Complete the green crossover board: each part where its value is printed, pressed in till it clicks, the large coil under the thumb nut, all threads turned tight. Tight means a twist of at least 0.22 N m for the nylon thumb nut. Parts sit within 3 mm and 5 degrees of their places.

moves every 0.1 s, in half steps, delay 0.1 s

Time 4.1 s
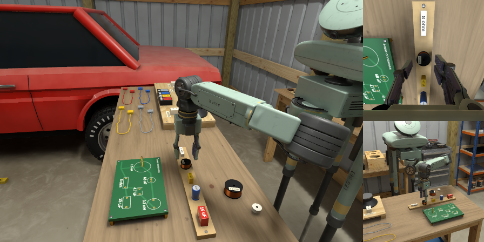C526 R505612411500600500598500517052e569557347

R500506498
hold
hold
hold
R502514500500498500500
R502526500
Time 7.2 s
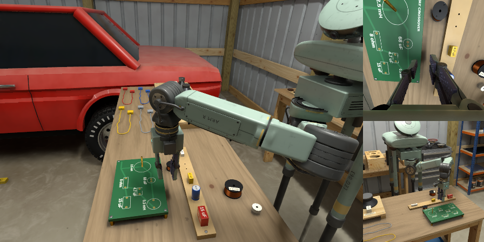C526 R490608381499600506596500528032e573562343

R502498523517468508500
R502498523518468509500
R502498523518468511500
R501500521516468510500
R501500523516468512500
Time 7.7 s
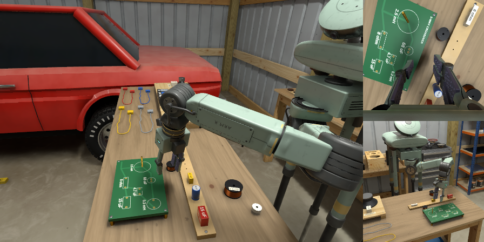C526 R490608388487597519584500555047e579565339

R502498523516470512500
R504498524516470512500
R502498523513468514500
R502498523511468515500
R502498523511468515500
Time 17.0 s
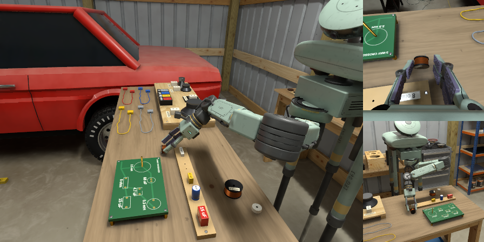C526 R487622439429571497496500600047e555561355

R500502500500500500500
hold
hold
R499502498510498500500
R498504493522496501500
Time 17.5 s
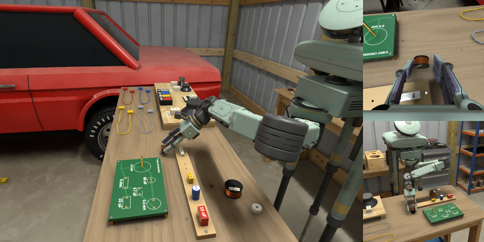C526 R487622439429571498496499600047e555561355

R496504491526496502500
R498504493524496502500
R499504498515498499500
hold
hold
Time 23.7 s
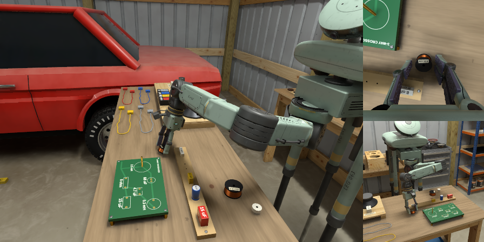C526 R484622438470595486466503594054e544562367

R502500500501492511500
hold
hold
hold
R498504500500502500500
R496508499
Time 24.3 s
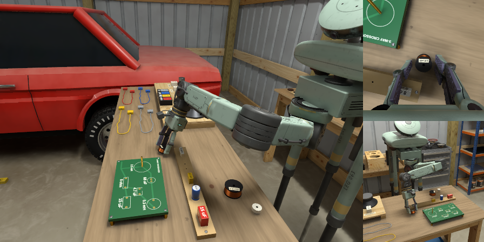C526 R484622438464592485461500592054e545561366

R497506497498502500500
R498502500
hold
hold
R500500500500500500473
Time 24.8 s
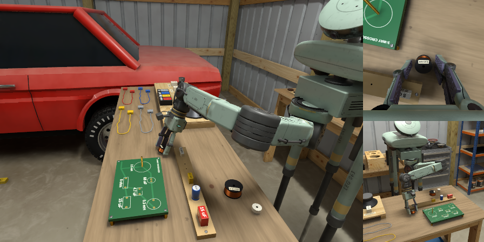C526 R483623438464592485462500592054e545561366

hold
hold
hold
hold
hold
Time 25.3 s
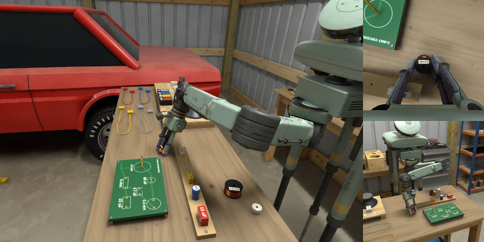C526 R483623438464592485462500592037e545561366

hold
hold
hold
hold
R500496500500500498500
R499476496504502493500
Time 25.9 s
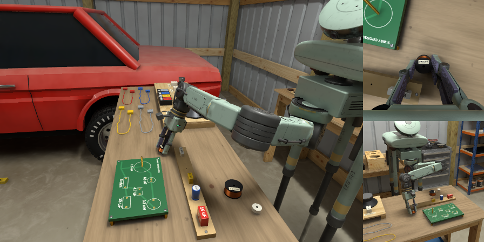C526 R483623438464592485462500592036e545561366

R498454493506504485500
R497444487511506474500
R498446477512508468500
R494458449510510467500
R494470424510514469500
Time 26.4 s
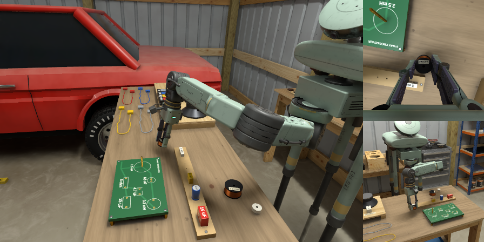C526 R483613435481598493466500594036e546560365

R495484406508514475500
R495494396504512483500
R497498394500508492500
R499500395499504498500e539514458
R500500393500504500500e539516460
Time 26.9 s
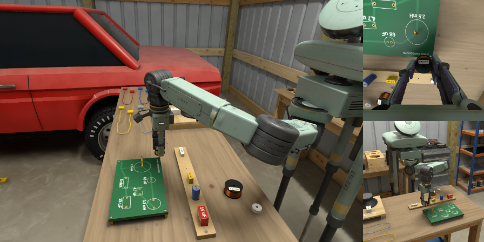C526 R482608410500600500477500597036e553564356

R497502394500504500500
R499502395498504500500
R499500395498504500500
R499500395
R500506401500504500500
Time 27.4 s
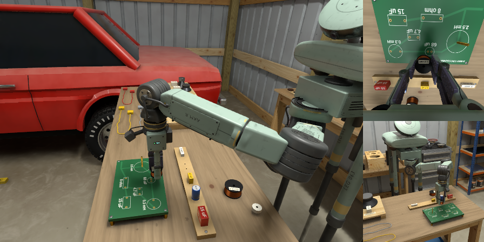C526 R482608381500600500480500598036e563567347

R499516419
R499524444
R499522473
R500516494
R500510502
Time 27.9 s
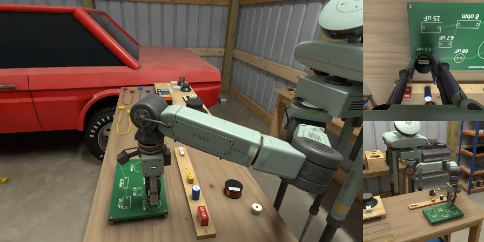C526 R482613363500600501482499598036e568570343

R500506500
R500504500
hold
hold
hold
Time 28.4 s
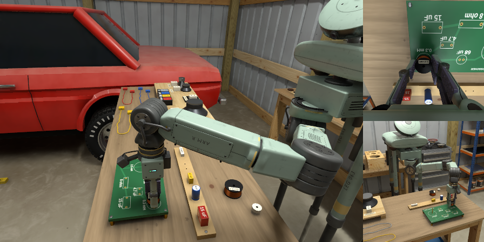C526 R482615363500600500482500598036e568571343

R500502500
R501504502500498502500
R501508502
R500508500
R498512500
R500518500
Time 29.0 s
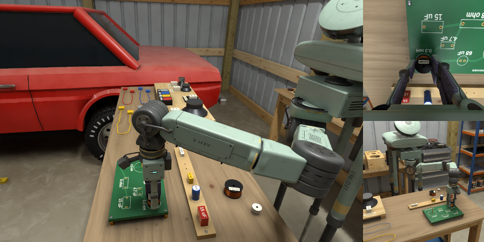C526 R482616363500600500481500598036e568572342

R500526500
R500532500
R500534500500500498500
R500534500
hold
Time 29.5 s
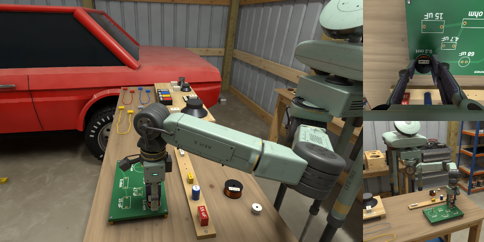C526 R482618363498600500481500598036e569573342

hold
R500514500
R500500500
R500496500
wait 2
R500498500500500500510
R500500500500500500513
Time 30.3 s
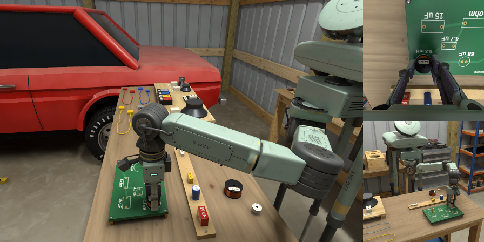C526 R482618363500600500481500598036e569573342

hold
hold
hold
R500498500
R502482500500502500500
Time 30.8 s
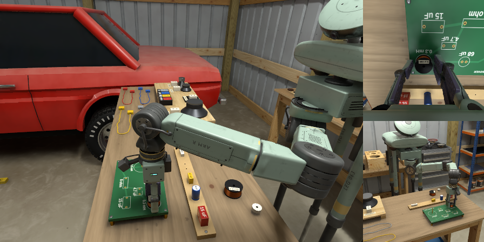C526 R482618363500600500481500598049e569572342

R504468499500506500500
R512462495500516500500
R520466493500526500485
R525478492500534500500e520484493
R527488492500536500500
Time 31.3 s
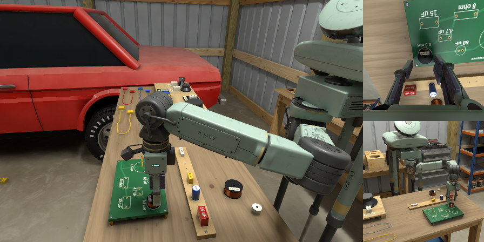C526 R485610362500600500496500600048e570569342

R527494492500536500500
R527496492500536500500e523490491
R525498492500536498500e528478495
R527498490500536498500
R527498490500536500500
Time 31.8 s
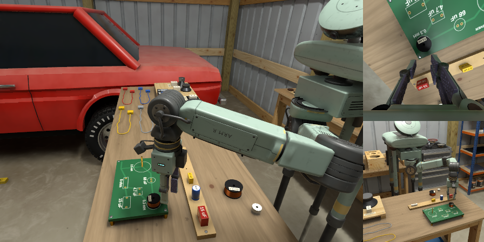C526 R492608360500600500530500595034e578566340

R527498492500536500500
R527496492500536500500
R527498492500536498500
R527498490500536498500
R527498492500536500500e528488495
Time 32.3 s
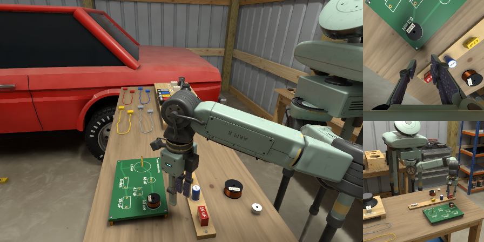C526 R500608358500600500560500580034e584567337

R527498490500536500500e532478498
R527496492500536500500e528486497
R525496492500536500500
R527498492500536500500
R527498490500536498500
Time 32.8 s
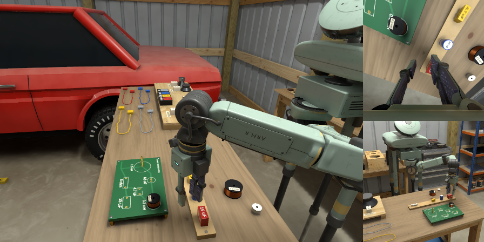C526 R507607356499600500584501555034e592565335

R527498490500536498500
R525500492500534500500e528494497
R527502492500534500500e533482500
R522510495500528500500e527492499
R516520494500522500500
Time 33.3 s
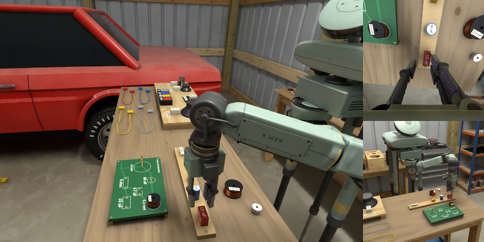C526 R514607353500600500597500525034e600564334

R507524496500512500500
R502518499
R500512502
R500508500
R500504500
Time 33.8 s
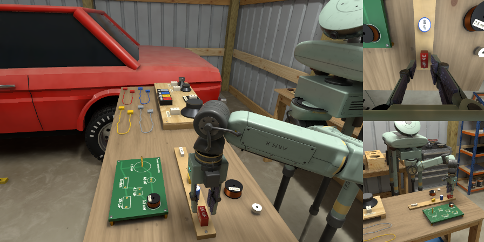C526 R515612353500600500599501517034e602567333

hold
hold
R502514500500500498500
R504530501
R504536501
R502534500500500500475
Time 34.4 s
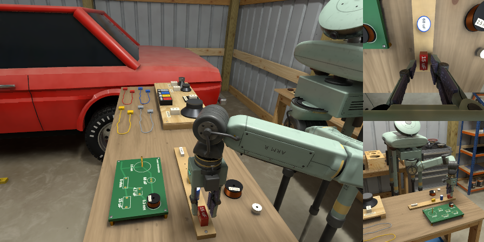C526 R516615353501600500598500517034e602568333

R500522500
hold
R500502500
hold
R500500500
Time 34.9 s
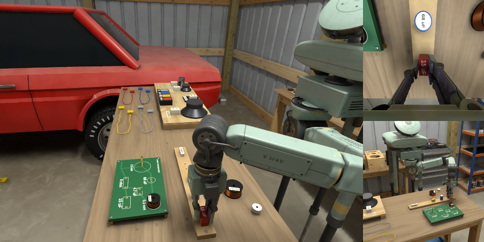C526 R516620353500600500598500517020e603571332

R500498500
R500484500
R496468499
R481452503
R460444511
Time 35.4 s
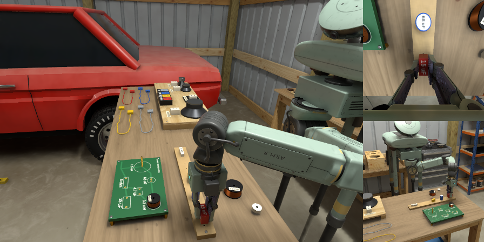C526 R516617353500600500598500517019e603569332

R430460516
R406480520
R396494521
R395498523
R395498523
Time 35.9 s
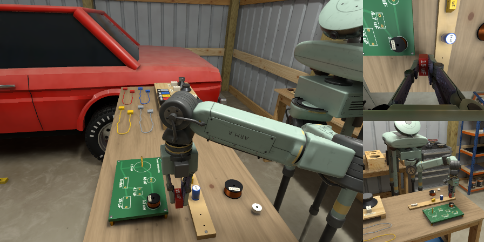C526 R496608357501600500598499517019e582564338

R396498521
R394498521
R402502521
R422520516
R450536510
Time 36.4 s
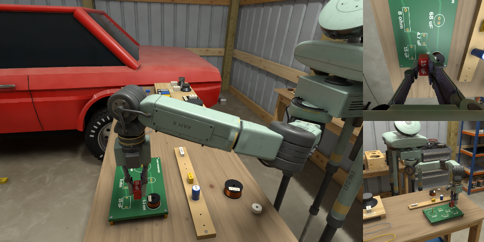C526 R468607363501600501598498517019e555565354

R477534502
R494522500
R500512500
R500508498
R500506498
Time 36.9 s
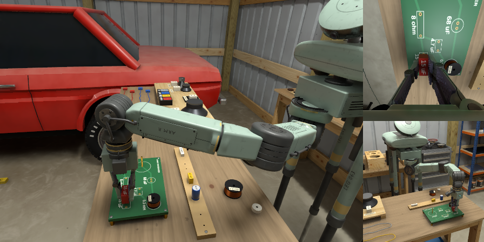C526 R462613364500600500598500517019e550568357

R500504500
hold
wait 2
R500500498
hold
R500504498
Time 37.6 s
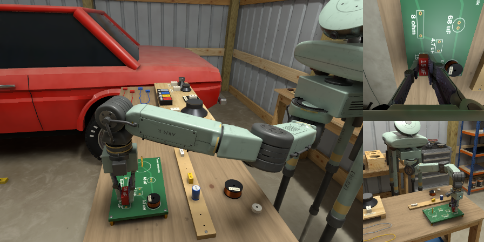C526 R462614364500600500598500517019e550569357

R500508500
R502514500
R500520500500500502500
R500530500
R498540500
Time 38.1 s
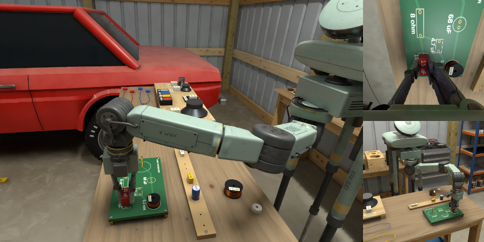C526 R462615364500600500598500518019e551569356

R498540500
hold
hold
hold
R498514500
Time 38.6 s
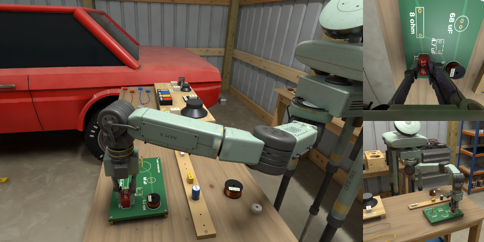C526 R462617364499600500598501518019e551570356

R498500500
R500496500
hold
hold
R500498500500500500510
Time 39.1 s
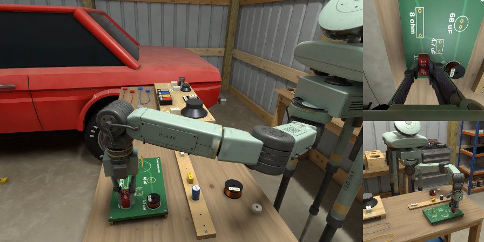C526 R462617364500600500598500518019e551570356

R500500500500500500512
hold
hold
hold
R500498500
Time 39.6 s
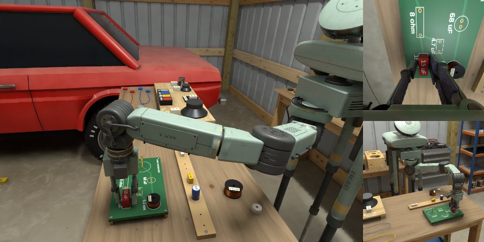C526 R462617364500600500598500518031e551570356

R500484500
R501464502
R514440510
R531428518500500500497
R558446531
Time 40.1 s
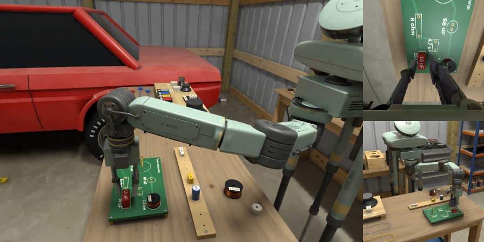C526 R464607366500600500598500518031e551566357

R580480543
R591500549
R592510552
R594514552
R592514552
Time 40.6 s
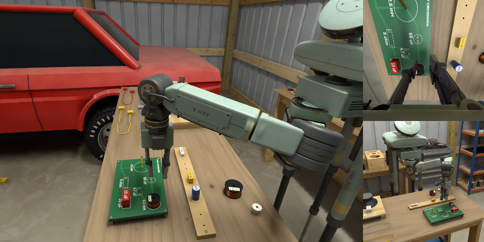C526 R486604378499600499598501518028e567561347

R592514552
R589514549
R568526540
R545538526
R522534512
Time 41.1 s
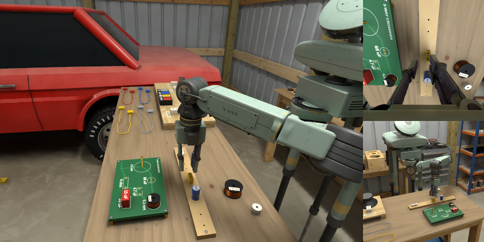C526 R507609390499600499598501518028e581560340

R507522506
R501512502
R500508500
hold
R500502500
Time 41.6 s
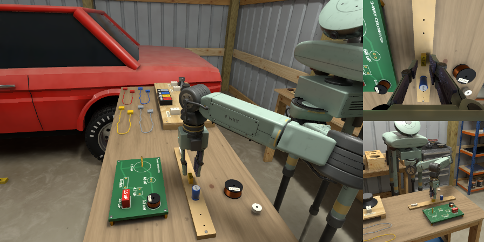C526 R509613391500600500598500518028e582563339

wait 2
R500512500
R502524500
R502530500
R500528500502500500478
R500518500
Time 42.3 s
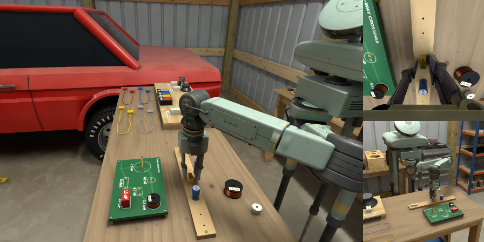C526 R509618391500600500598500518028e582565338

R500510500
hold
hold
R500500500
R500498500
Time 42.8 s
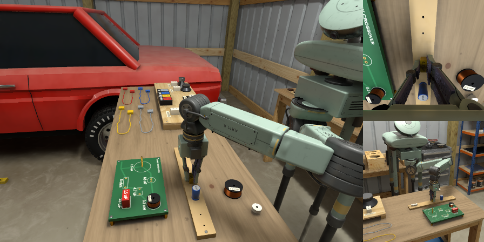C526 R509620391500600501598500518013e582566338

R500486500
R496470499
R483456494
R463450485
R436464474
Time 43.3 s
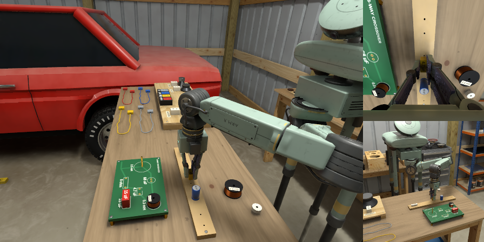C526 R508615391500600501598500518013e581564339

R416484467
R404494464
R402498461498500501500
R402496461
R408500465
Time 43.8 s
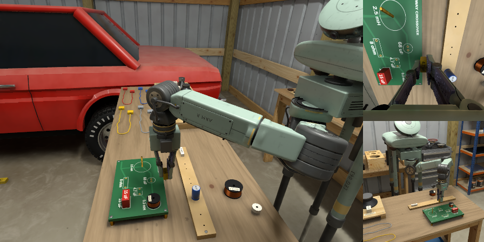C526 R486609382501600501598499518013e567563346

R429514472
R451526480
R474526489
R491518496
R500510500
